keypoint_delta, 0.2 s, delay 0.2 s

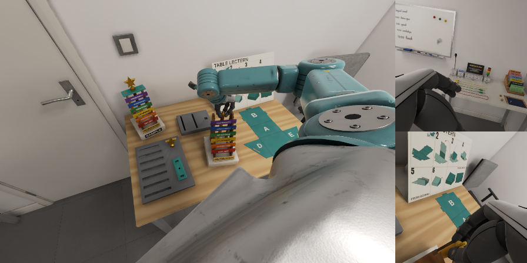R 106 457 468, -1 100 0, 81 0 58, 8, tips 15 35 124, 21 57 125, 4 58 125. L -593 135 -140, -61 64 46, 63 4 77, 96, tips 15 12 123, 21 -106 124, 4 -106 125. Base. Head -42 51. Camera 1479, 0 78 63, 100 0 0

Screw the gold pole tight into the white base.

R500500500496500500506500500t500499500i500501500m500501500 L500500499501500501501500501
